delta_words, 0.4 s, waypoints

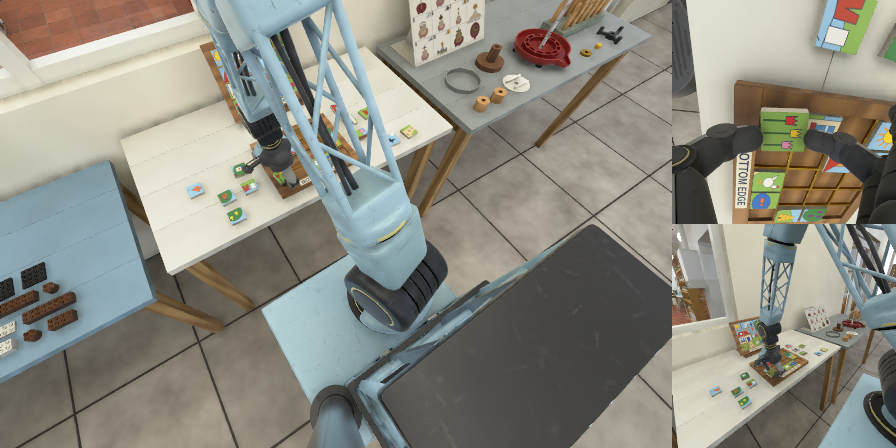R -172 753 571, 1 99 15, -63 -11 77, 39, tips 0 -33 158, 30 112 167, 0 30 160, -30 117 163. Camera 803, 0 89 46, 100 0 0

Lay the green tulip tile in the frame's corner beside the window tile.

R right 10 down 1 away 4 tipaway 1 cw 7 tipright 1 close 15t500502499i500500500m500497499r500500500
